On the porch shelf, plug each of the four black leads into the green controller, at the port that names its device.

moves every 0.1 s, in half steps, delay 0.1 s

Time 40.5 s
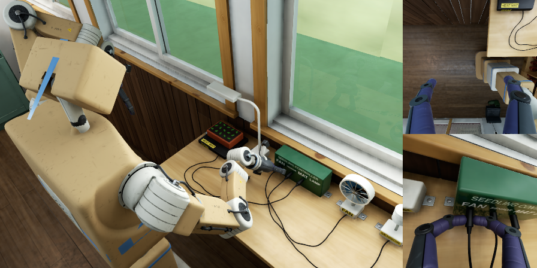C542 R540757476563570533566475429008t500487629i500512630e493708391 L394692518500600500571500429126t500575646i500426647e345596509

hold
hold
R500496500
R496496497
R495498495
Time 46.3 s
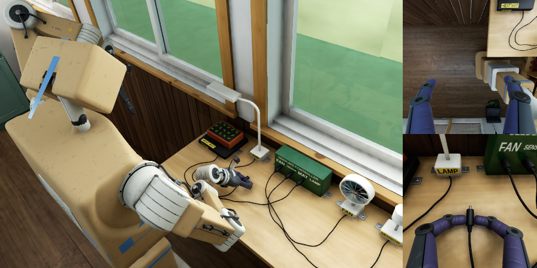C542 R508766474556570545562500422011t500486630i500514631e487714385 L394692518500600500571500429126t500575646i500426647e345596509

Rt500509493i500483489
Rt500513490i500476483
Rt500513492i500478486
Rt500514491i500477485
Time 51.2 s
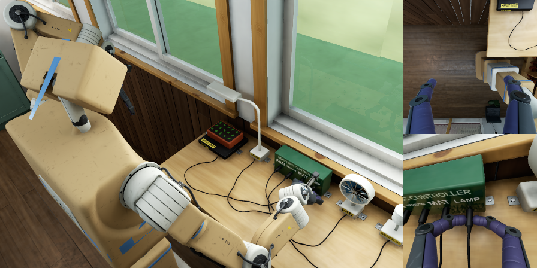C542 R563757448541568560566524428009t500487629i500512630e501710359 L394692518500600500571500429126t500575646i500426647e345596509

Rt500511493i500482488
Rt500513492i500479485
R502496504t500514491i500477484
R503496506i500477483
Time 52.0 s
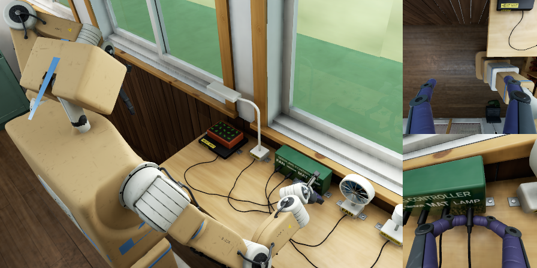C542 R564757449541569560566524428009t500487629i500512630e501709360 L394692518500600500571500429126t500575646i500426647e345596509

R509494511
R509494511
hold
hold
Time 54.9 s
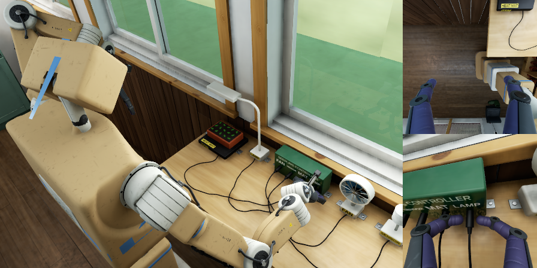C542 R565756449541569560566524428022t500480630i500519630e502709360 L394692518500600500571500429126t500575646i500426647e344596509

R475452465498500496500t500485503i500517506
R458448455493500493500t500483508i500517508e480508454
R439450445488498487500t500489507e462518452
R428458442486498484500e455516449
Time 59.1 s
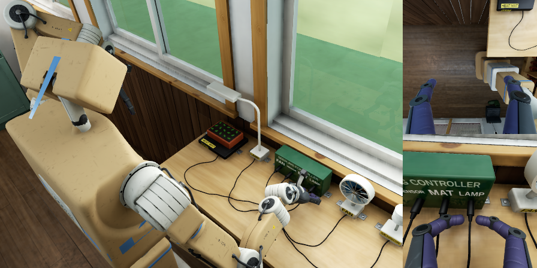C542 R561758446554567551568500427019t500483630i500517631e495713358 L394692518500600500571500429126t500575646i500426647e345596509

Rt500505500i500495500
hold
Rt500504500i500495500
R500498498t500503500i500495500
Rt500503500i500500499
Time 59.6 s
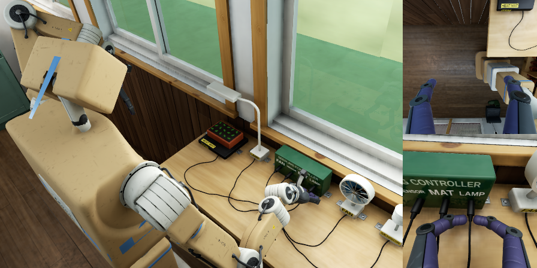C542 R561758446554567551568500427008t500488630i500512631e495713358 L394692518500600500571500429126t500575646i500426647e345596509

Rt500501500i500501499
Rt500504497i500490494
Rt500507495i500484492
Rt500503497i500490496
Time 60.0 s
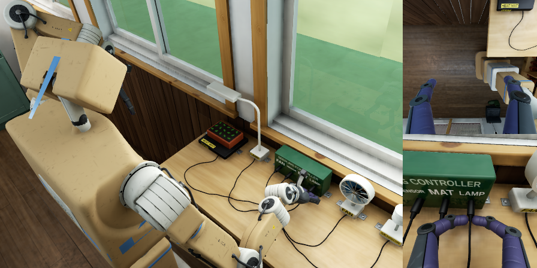C542 R561758446554567551568500427004t500490629i500510629e495713358 L394692518500600500571500429126t500575646i500426647e345596509

Rt500505497i500490495
Ri500489495
Rt500507496i500489494
Ri500488494
Rt500508495i500487493
R498496498t500509495i500486492
R500496500i500485491
R502496502t500510494i500484491
Ri500484490
Rt500511493i500483489
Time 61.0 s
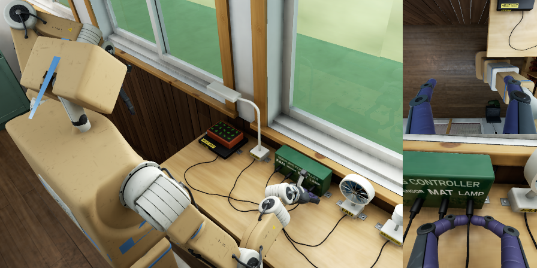C542 R561758446554567551568500427003t500489630i500509630e495713358 L394692518500600500571500429126t500575646i500426647e345596509

Rt500512493i500482489
Rt500512492i500481488
hold
R504496503t500513492i500480487
R507496505t500513491i500479486
R509494507
R511494511t500514490i500478485
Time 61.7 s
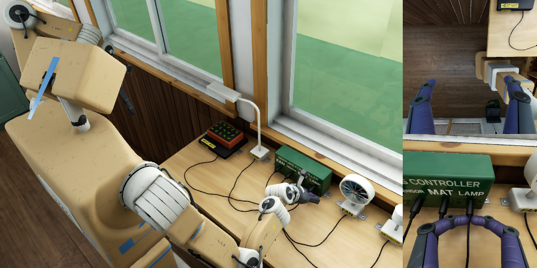C542 R562758446554567551568500427003t500489630i500509630e495713358 L394692518500600500571500429126t500575646i500426647e345596509

hold
Rt500515490i500477484
hold
hold
R504496503
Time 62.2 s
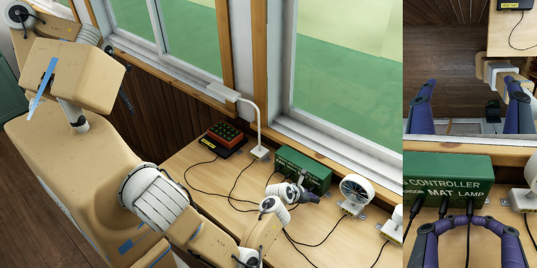C542 R562758446554567551568500427003t500490629i500509630e496713359 L394692518500600500571500429126t500575646i500426647e345596509

R498496496e503498490
R496498497i500476483
hold
Rt500514490i500478485
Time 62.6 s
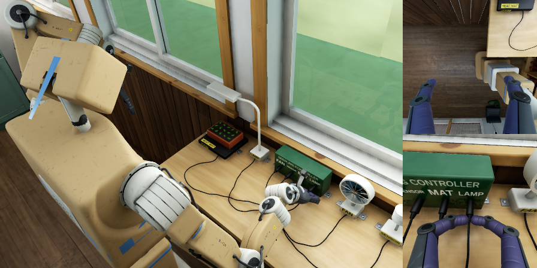C542 R561758446554567551568500427003t500490630i500509630e496713357 L395692519500600500571500429126t500575646i500426647e345596509

Rt500516489i500476483
Rt500515490i500477484
Rt500511493i500482489
Rt500509494i500485491
Rt500505495i500490493
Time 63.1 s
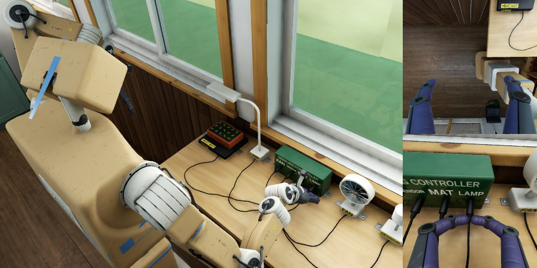C542 R561758446554567551568500427003t500490631i500509631e496713357 L394692518500600500571500429126t500575646i500426647e345596509

Rt500498498i500500498
Rt500493500i500508500
Rt500492500i500509500
Rt500494501i500508501
Rt500498500i500503500
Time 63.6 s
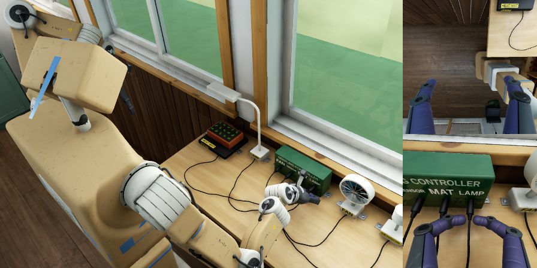C542 R561758446554567551568500427017t500483630i500516630e496713357 L394692518500600500571500429126t500575646i500426647e344596509

hold
hold
hold
R493480491
R484464484t500495500i500506500
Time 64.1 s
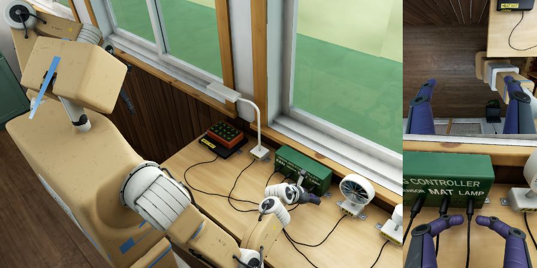C542 R561756445554567551568500427019t500482630i500517630e496713356 L394692518500600500571500429126t500575646i500426647e345596509

R468450470t500484503i500518504
R454446457t500481508i500519508
R441452445t500487507i500514507
R432458438498500502500e470498439
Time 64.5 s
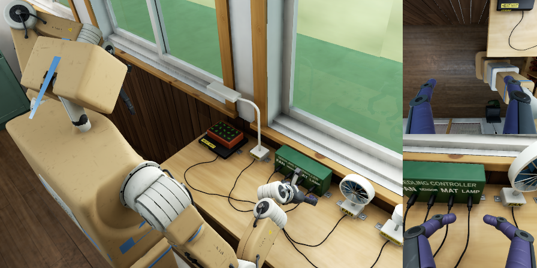C542 R552746437554567551568500427056t500463637i500536637e491713347 L394692518500600500571500429126t500575646i500426647e345596509

R434464438e472496441
R441468445e474494451
R455478459
R468484472
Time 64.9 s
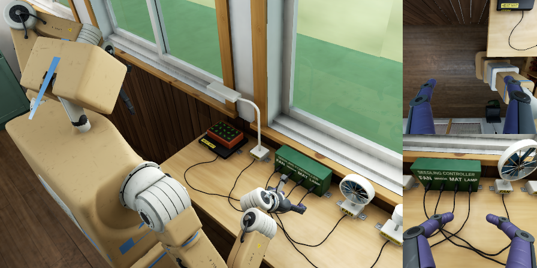C542 R540740426554567551568500427059t500462638i500538638e485712335 L394692518500600500571500429126t500575646i500426647e345596509

R482490482t500499500
R489494489498500500500
hold
hold
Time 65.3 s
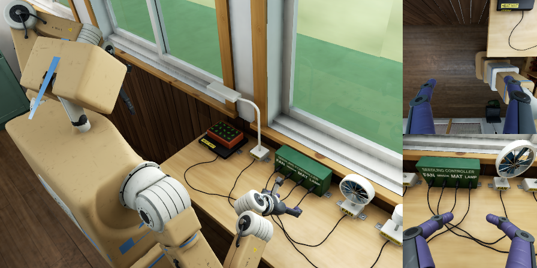C542 R538739423554568550568500427059t500462638i500538639e484712333 L394692518500600500571500429126t500575646i500426647e345596509

hold
R511504511502500504500t500502498i500494492
R529510523507500505500t500512492i500488492
R547518538511500509500i500489494
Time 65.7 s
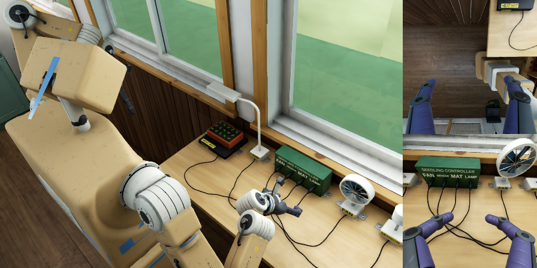C542 R540740426552568551568502427048t500466635i500531633e486712336 L394692518500600500571500429126t500575646i500426647e345596509

R561524549513500510500i500490498
R569526556516500512500i500494500
R569528556518500512500t500502500i500495500
R561524549515500510500t500503500i500496500e535494554
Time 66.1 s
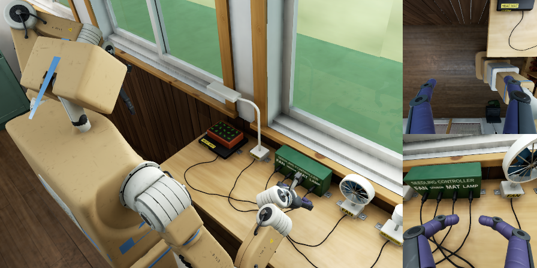C542 R554746438547567558567516428032t500474630i500522631e492713348 L395692518500600500571500429126t500575646i500426647e345596509

R547518538511500509500t500507500e530492543
R533510524509500505500t500505499i500497498e522492532
R520504516506500503500t500503500i500499500
R511500509t500501499i500495498
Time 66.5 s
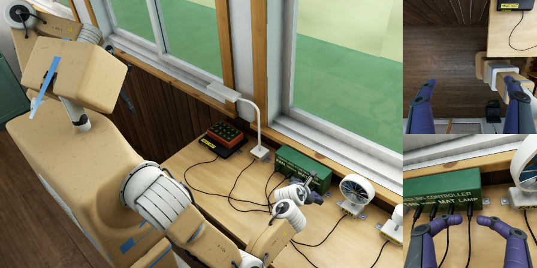C542 R562750444543565562566524429022t500480630i500518630e497712355 L394692518500600500571500429126t500575646i500426647e344596509

R504500503t500504498i500489496
Rt500501500i500498500
Rt500500501i500504502
Ri500507503
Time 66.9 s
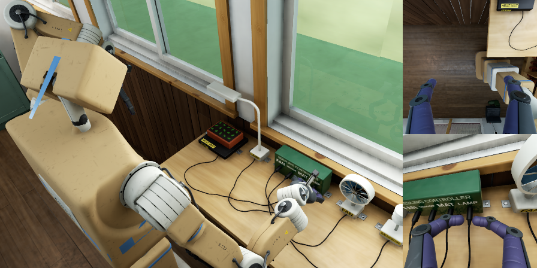C542 R563750445543565563566524429016t500482629i500514629e497712356 L394692518500600500571500429126t500575646i500426647e345596509

hold
R498500500
R503508508
R508518515
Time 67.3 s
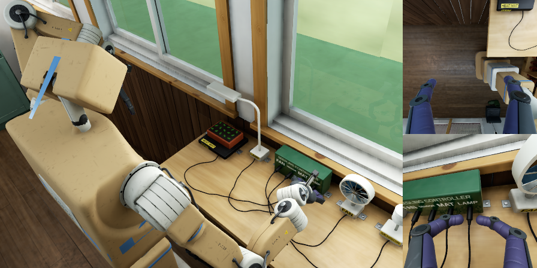C542 R563751446543565563566524429021t500481630i500518631e497712356 L394692518500600500571500429126t500575646i500426647e345596509

R510524515
R505524511
R499518508
R497512504
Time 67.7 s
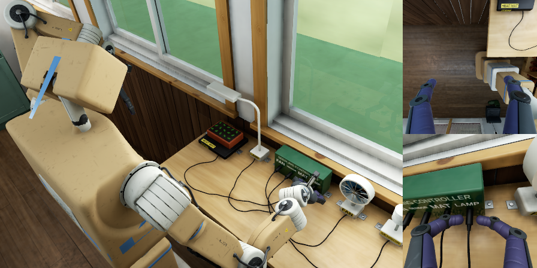C542 R564756449543565563566524429021t500481630i500518631e497712360 L395692518500600500571500429126t500575646i500426647e345596509

R496508500
hold
hold
hold
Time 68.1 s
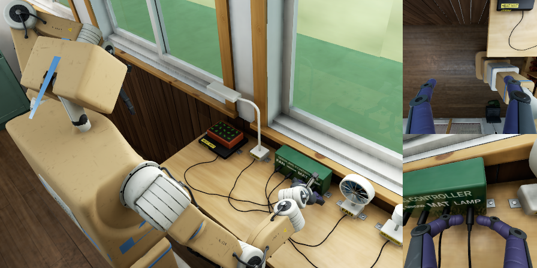C542 R564758449543565563566524429021t500481630i500518631e497712360 L394692518500600500571500429126t500575646i500426647e344596509

Rt500506500i500495500
hold
Rt500505500i500495500
Rt500503500i500495500
Rt500500499i500496498
Rt500506495i500487492
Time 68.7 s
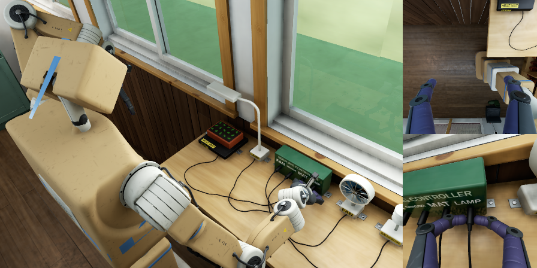C542 R564758449543565563566524429010t500486630i500513631e497712360 L394692518500600500571500429126t500575646i500426647e345596509

Rt500512491i500479485
Rt500514490i500478484
Rt500515491i500476484
hold
hold
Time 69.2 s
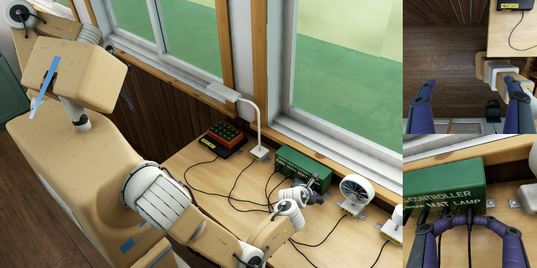C542 R564758449543565563566524429008t500488629i500513631e497712360 L394692518500600500571500429126t500575646i500426647e344596509

Ri500476483
hold
R498498498
R496498497
hold
R493498495
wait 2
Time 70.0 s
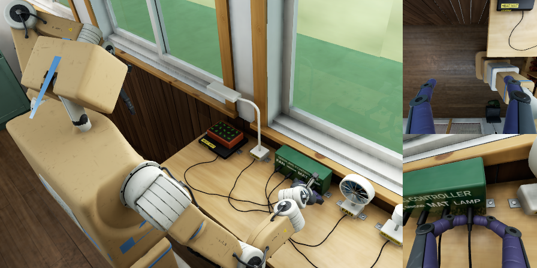C542 R564758449544565563566524429008t500488630i500513631e497712360 L395692518500600500571500429126t500575646i500426647e344596509

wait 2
R496498499
R498498500t500511493i500481487
Rt500504498i500493497
Rt500499500i500501500
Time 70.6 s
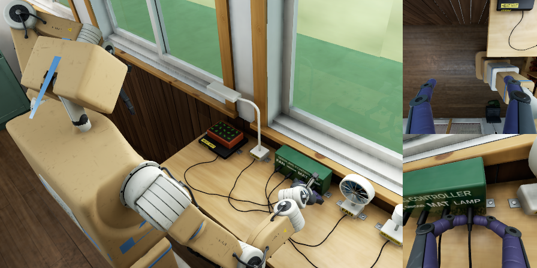C542 R564758449543565563566524429008t500488630i500513631e497712360 L394692518500600500571500429126t500575646i500426647e344596509

Rt500497500i500503500
Rt500495500i500505500
Rt500493500i500505499
Rt500496500
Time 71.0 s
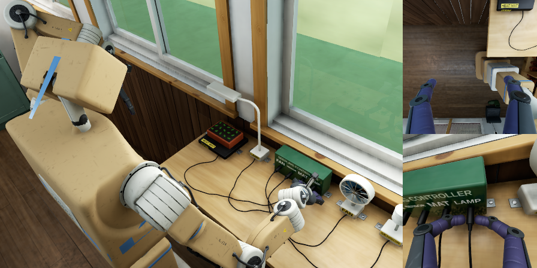C542 R564758449543565563566524429019t500482630i500517631e497712360 L394692518500600500571500429126t500575646i500426647e345596509

R500496498
Ri500500501
Ri500499500
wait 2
R495480491t500498500i500502500
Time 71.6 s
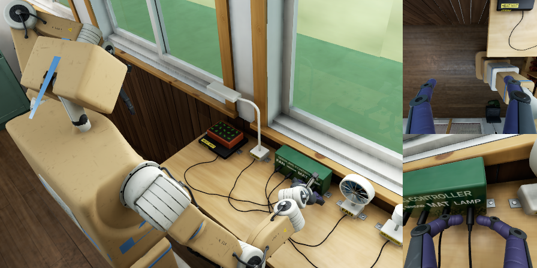C542 R564758449543565563566524429021t500481630i500518631e497712361 L394692518500600500571500429126t500575646i500426647e345596509

R489464479t500494500i500506500
R475452465498500496500t500486503i500518506
R460448455493500493500t500484508i500518508
R441450447487500490500e481502442
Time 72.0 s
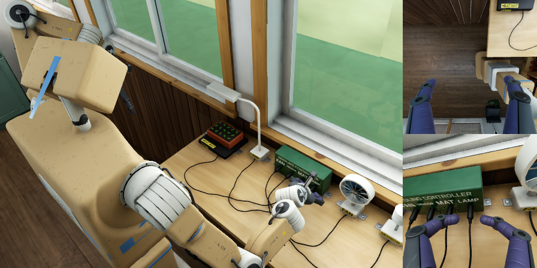C542 R560749443545565561567521429049t500467634i500533636e494713353 L394692518500600500571500429126t500575646i500426647e344596509

R428456442482500488500t500495503e476500438
R427462445482500488500e473500445
R433466448484500488500e474498455
R449474460487500490500e482498468
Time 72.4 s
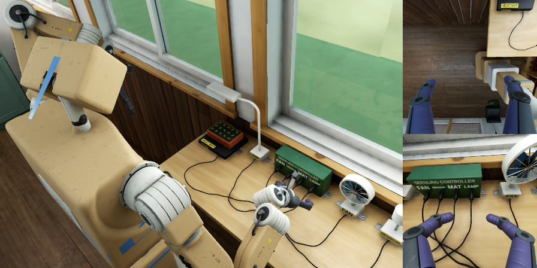C542 R546741431551567553568506427059t500463637i500538639e489713341 L394692518500600500571500429126t500575646i500426647e345596509

R464482472489500493500e489498479
R480490484t500499501
R489494489498500498500
R493496495
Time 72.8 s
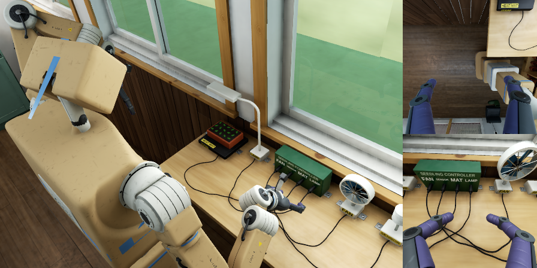C542 R541739427553568550568501427060t500462638i500538639e487712337 L394692518500600500571500429126t500575646i500426647e345596509

hold
hold
hold
hold
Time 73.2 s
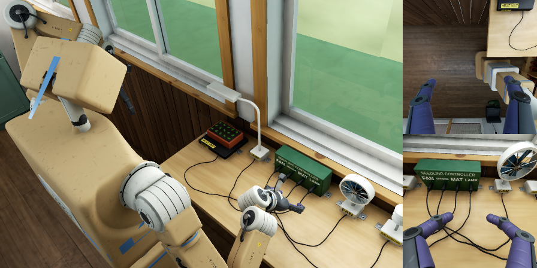C542 R540739427554568550568500427060t500462638i500538639e487712337 L394692518500600500571500429126t500575646i500426647e345596509

hold
hold
hold
hold
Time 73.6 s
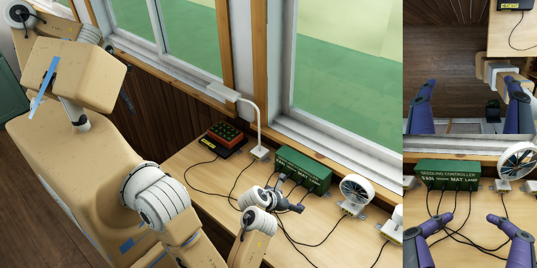C542 R540739427554568550568500427060t500462638i500538639e487712337 L394692518500600500571500429126t500575646i500426647e345596509

done
